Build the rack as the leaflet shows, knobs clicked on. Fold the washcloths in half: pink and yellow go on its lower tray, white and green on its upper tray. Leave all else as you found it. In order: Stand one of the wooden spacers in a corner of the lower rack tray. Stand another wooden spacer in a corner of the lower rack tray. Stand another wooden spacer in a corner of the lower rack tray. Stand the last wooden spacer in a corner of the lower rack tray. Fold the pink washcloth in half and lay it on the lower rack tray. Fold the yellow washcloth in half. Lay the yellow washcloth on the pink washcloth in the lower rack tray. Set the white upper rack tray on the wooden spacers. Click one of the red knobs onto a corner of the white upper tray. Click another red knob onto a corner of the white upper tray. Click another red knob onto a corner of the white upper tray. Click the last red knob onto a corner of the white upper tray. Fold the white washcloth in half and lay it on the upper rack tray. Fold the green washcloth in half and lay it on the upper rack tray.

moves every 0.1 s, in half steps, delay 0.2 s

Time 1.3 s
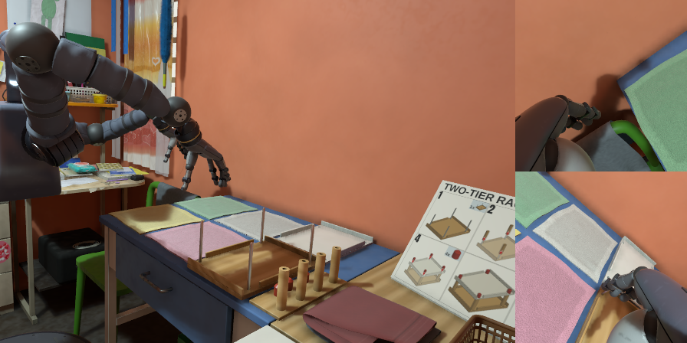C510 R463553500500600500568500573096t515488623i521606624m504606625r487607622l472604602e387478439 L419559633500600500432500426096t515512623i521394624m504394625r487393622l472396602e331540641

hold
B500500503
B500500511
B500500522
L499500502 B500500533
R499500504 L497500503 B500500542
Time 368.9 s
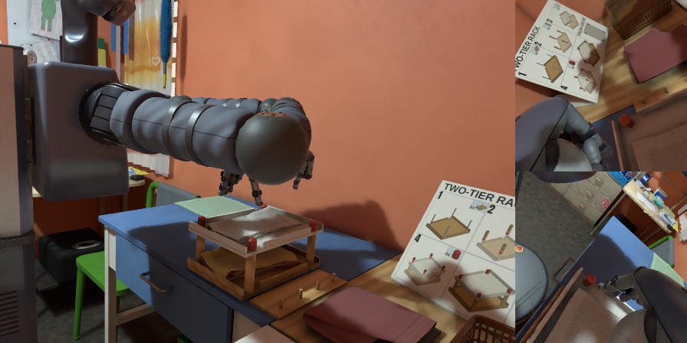C510 R491550460500600500425500566096t515488623i521603625m504606625r487607622l472604603e502510370 L527550502499600501416499554000t521456585i517450625m506457577r490460567l478462560e437505551

Lt498528500i504481496m500461509r499449516l494438515
Lm500481501r500474501l498463497
Lt500505499r500487498l501487495
Ll500494497
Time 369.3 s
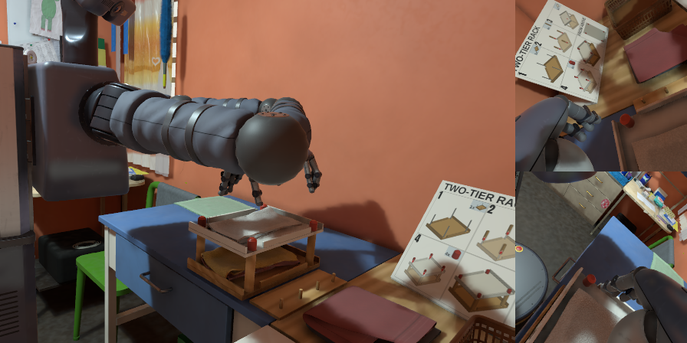C510 R491550460500600500425500566096t515488623i521603625m504606625r487607622l472604602e502510370 L527550502499600501416499554087t515504624i518400626m504405625r488412624l473423610e437505551

B505500504
B518500512
B533501523
R507504511498498501500 L507506511 B545501533
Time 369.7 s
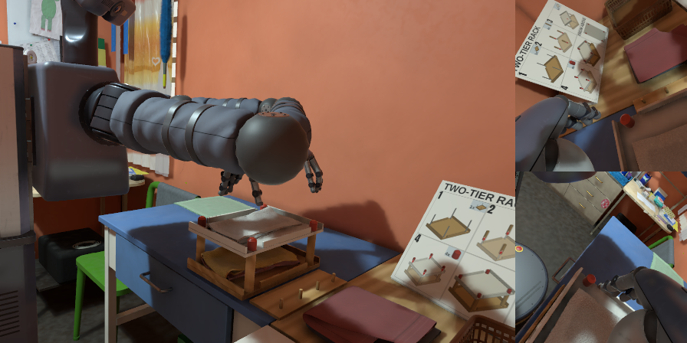C510 R491550460500600500425500566096t515488623i521603625m504606625r487607622l472604602e503510370 L527550502499600501416499554096t515512623i521395624m504394625r488393622l472397603e437505552

R507504513 B553502537
B555502538
B551502535
B542502528
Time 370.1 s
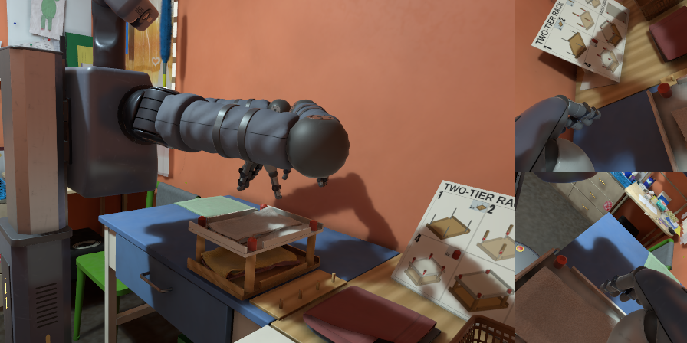C510 R502550478500600500420500560096t515488623i521603625m504606625r488607622l472604602e524510393 L535550522499600501412499547096t515512623i521395624m504394625r488393622l472396602e442505568

B529501519
B514501508
hold
hold
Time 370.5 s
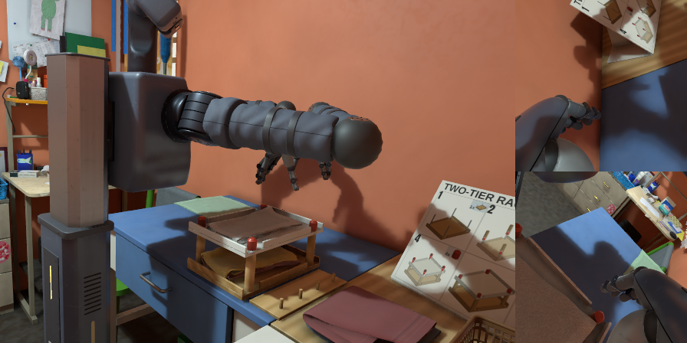C510 R515550506500600499414500551096t515488623i521603625m504606625r488607622l472604602e543511418 L544550553499600500407499538096t515512623i521395624m504394625r488393622l472396602e446505585

R497498495
hold
hold
hold
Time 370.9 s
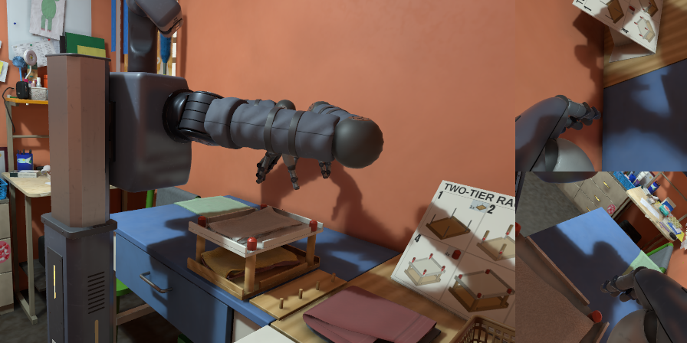C510 R515550505500600500414501551096t515488623i521603625m504606625r488607622l472604602e543510419 L543549552499600501407499538096t515512623i521395624m504394625r488393622l472396602e446505585

hold
R492500508i500502499m500499500r500499500 L491500506500502500500t500499500m500501500r500501500 B500500500
R484502525500502500500t500503501i500499500m500496500r500497500l500498501 L482502519t500497501i500503501m500504500r500504500l500502501
R469504549500504500500t500507502i500498501m500498500 L465506538500506500500t500497501
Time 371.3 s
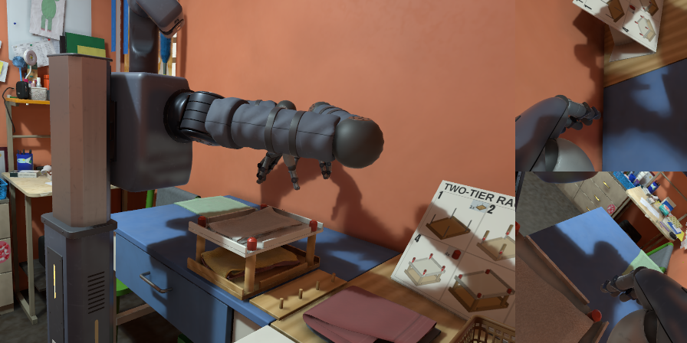C510 R515550505500600500414500551096t515488623i521603625m504606625r488607622l472604602e543510419 L544550553499600500407499538096t515512623i521395624m504394625r488393622l472396602e446505585

R456506569500506500500t500502501m500497500 L450506552499508498500t500495501m500503500l500502501
R449506575500506500500t500505501m500497500r500497499l500498501 L445506558498510499500t500494501i500502500m500500501r500503500l500502501
R449504575502506501500t500515503i500494502m500494501r500494499l500496502 L445504558498510501500t500487502i500505501m500502500r500505500l501504502e447508543
R451504575502508501500t500504500i500497499m500495500r500496500l500499500e518516586 L444506556500510500500t500497500i500505500m500504500l501500500
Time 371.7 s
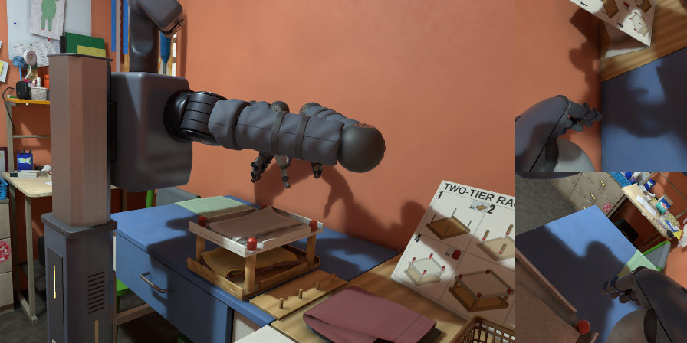C510 R509551515500600499415501553094t515492624i521600626m504604625r488604622l472602603e548514430 L536551560500600501409500541096t515509624i521397625m504397625r488397622l472398603e439507593

R453506572t500500499i500499499m500495500r500495500l500498501e512510592 L446506553500510500500t500497500i500505500r500504500l500502501
R451506575502506499500i500502499m500496500l500497502e506510594 L446506555498510501500m500504500r500504500l500504502
R451508575502508501500t500500499i500498499m500495500r500495500l500494503e499514591 L444508556499510502500t500497500i500504500m500505500r500504500l500506503
R451506575502506501500t500504500m500496500r500496500e495508590 L445504558500510500500i500504500r500504500l500505502
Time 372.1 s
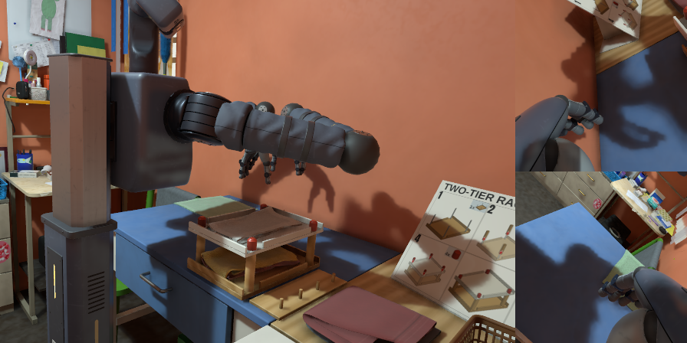C510 R498552532500600500418500557083t515499625i521596626m504597625r488598622l472600604e552519450 L524552573501600500412501548084t515501625i521404626m504401625r488402622l472400605e426509602

R453506572502506499500m500496500r500495500l501498501 L444506556500510500500t500497500i500504500m500505500r500504500l500502501
R451504573502506499500t500504500i500495500m500496500r500496500l501497501 L446508555500510500500t500497500i500504500m500505500r500504500l500502501
R451506575501506502500t500504500i500494500m500495500r500495500l501495502 L446506555500510500500t500497500i500504500m500505500r500504500l500505502
R453506574502506501500t500504500i500494500m500496500l500496501 L444506556498510501500t500497500i500504500m500505500r500504500l500504501
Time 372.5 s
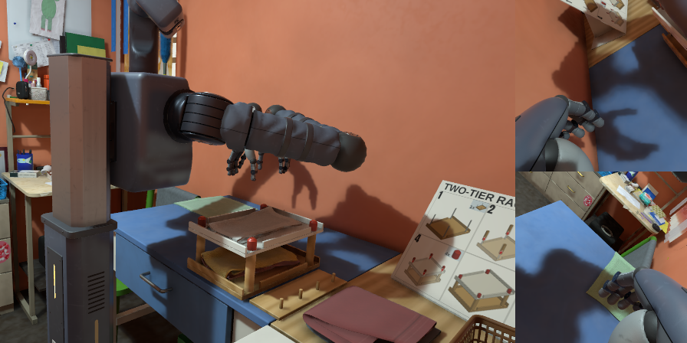C510 R487554549499600500421499561078t515500625i521594625m504592626r488592621l472594607e551521471 L512553585501600500416501555076t515498625i521408626m504406625r488407622l472406607e415512607

R453506574502508499500t500504500i500495500m500495500r500495500l500495501 L446506555498510501500t500497500i500504500m500505500r500504500l500505501
R451506573502508499500t500504500i500495500m500496500l500496500 L446506555500508500500t500497500i500504500m500505500r500504500l500504500
R451506573502506501500t500504500i500494500m500495500r500495500l499499499 L444506556500508500500t500493500i500504500m500505500r500505500l500501499
R451506575502506501500t500504500m500496500l499502499e460496570 L444506556500510500500t500497500i500504500m500505500r500505500l500498499e465500507
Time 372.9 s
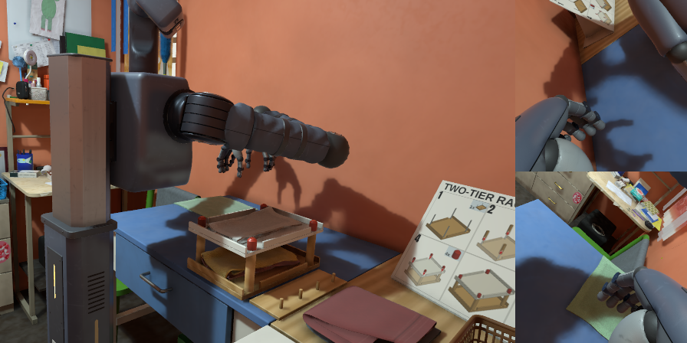C510 R477555565499600500424499565067t515505625i521587625m504587626r488587621l473587610e545522490 L500555598501600499421502561067t515495625i521413626m504412625r488412622l473413610e404515610

R453506574502506499500t500504500i500495500m500495500r500495500l499499498 L446506555500510500500t500494500i500504500m500505500r500505500l499501498
R453506574502506499500t500504500m500496500l499498498 L446508555500510500500t500497500i500505500m500505500r500505500l499503498
R453506572502506501500t500504500i500495500m500495500r500495500l499507498 L446512555498510501500t500497500i500505500m500505500r500505500l499504498
R453512572502506501500t500504500 L450520554499508502500t500497500i500505500m500505500r500505500
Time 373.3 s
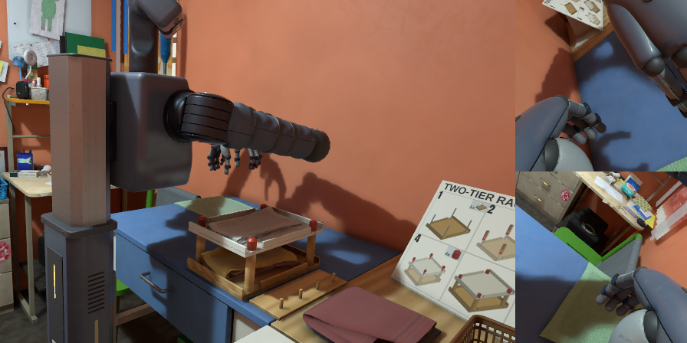C510 R467557580499600501427498568057t515509625i521581625m504582626r488582621l473583611e536522506 L489556609502600499425502566057t515490625i521418626m504418626r488417622l474417611e395516612

R458516567502506499500t500504500 L457526548501506502500t500496500m500503500l500502500
R473512540502504499500t500504500 L474520527500504500500t500496500
R493504512t500507499i500496499m500498499l501499500 L492506508500502500500t500498500i500502500m500501500
Rt501512498i500493499m500496499 Lt500493499i500505499m500502499
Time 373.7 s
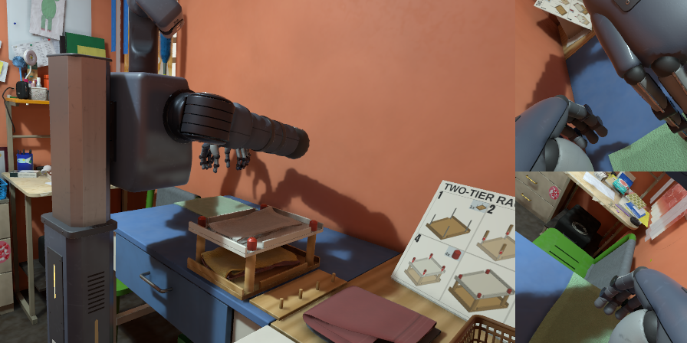C510 R455559598499600501430498571047t515514625i521576625m504576626r488577622l472590609e524522520 L477560622501600498430502571046t515485625i521424626m504425626r488424622l472421609e390519612

Rt500501500i500501500m500500499l500491500 Lt500498500i501500500m500500499
Rm500501501 Lm500499500
Rm500502501l499494500 L498500501i500497500
R497504503l500497500 L497506503
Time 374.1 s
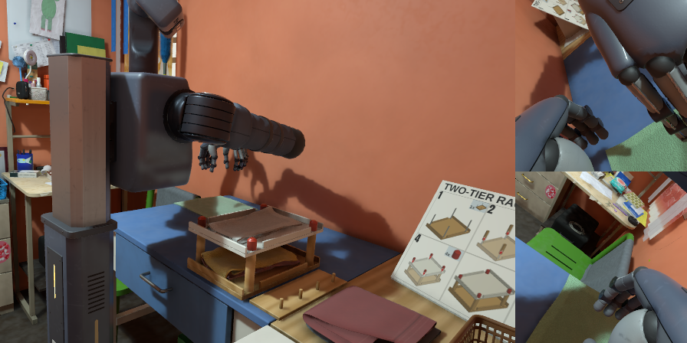C510 R455560599498600502431497572034t516523623i521571625m504574625r488577622l473587609e522523521 L476561623501600498431502572038t515480624i521428625m504426625r488424622l473422609e390519612

R497514505t500499500 L497514505
R493532512i500499501r500499500l500497500 L494530508e496506499
R487554522 L489550515i500501500e498512499
R482568527500502500500i500499500m500499500r500499500l500499500e472524513 L485562522m500501500
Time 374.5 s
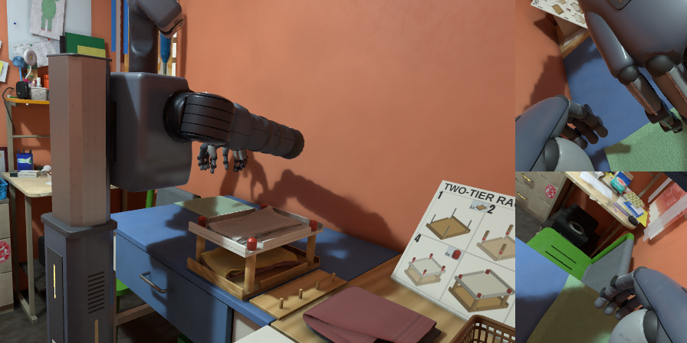C510 R454561600499600502431498572042t515519624i521576625m504576626r488577622l472579609e522523521 L475563624501600498430502572041t515481625i521425625m504425625r488424622l473422609e390520612

R483572529t500501500e473514515 L485564522500502500500
R484566527r500499500e471512516 L487562520
R487558522l500499500e472518511 L488554516
R490544517e475518509 L491540513
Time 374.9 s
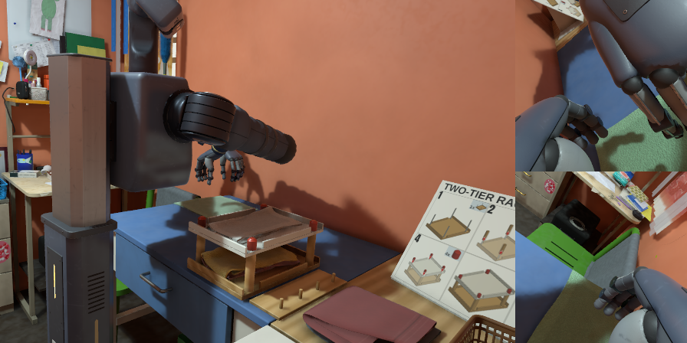C510 R451573605498600501431498573042t515518624i521575626m504575626r488576622l472578609e516528524 L473573627501600498431503572041t515481625i521425625m504425625r488424622l472422609e390524611

R492530510e485514504 L494526508
R495514505 L497514505
R499506502
hold
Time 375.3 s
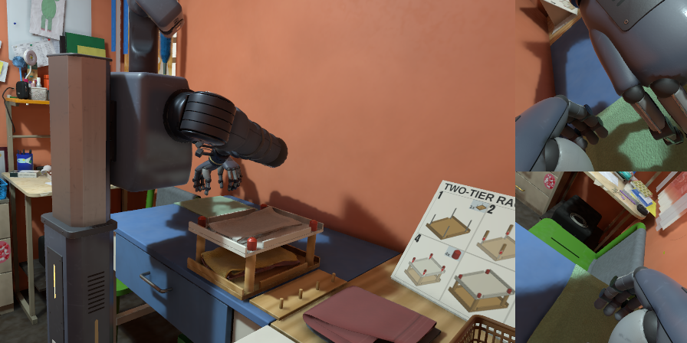C510 R449585610498600502431498573041t515519624i521575625m504575626r488575622l472577609e510531526 L470585631501600498431503573041t515481625i521426625m504426625r488424622l472422609e391527610

hold
hold
R500504500 L500504500
R500510500 L502512499
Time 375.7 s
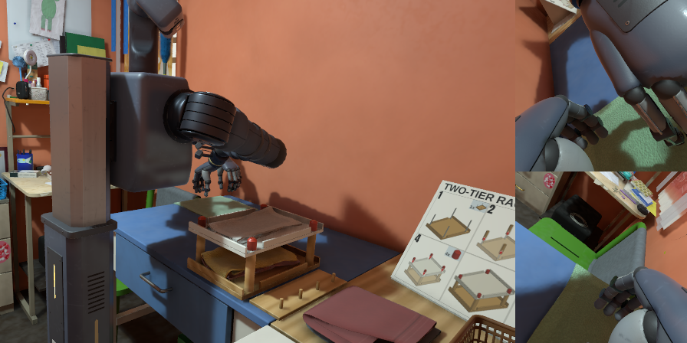C510 R448586610498600502431498573041t515519624i521575625m504575626r488575622l472577609e510532526 L470585631501600498431502573041t515481625i521426625m504426625r488424622l472422609e391528610

R500520500 L502524499
R502530499 L500532500
R502534501 L500536500
R501534502 L502536501
